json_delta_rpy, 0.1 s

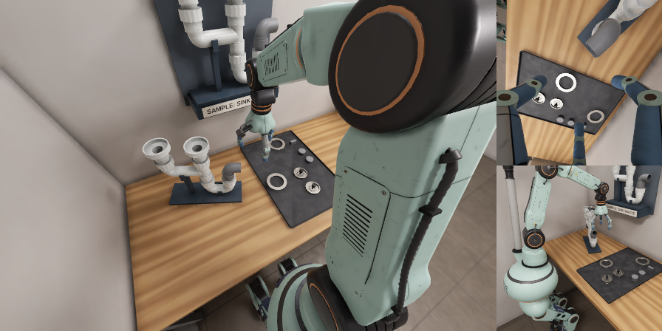R 423 -70 265, -1 1 -100, 98 -17 -1, 108, tips 0 -62 146, 54 31 146, -54 31 147. Base. Camera 41 174 708, 56 -30 -78, -47 -88 0

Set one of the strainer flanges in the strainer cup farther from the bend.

{"arm": {"position": {"x": -4.1, "y": -12.3, "z": -18.6}, "rotation": {"roll": -0.1, "pitch": 0.1, "yaw": -1.0}}}
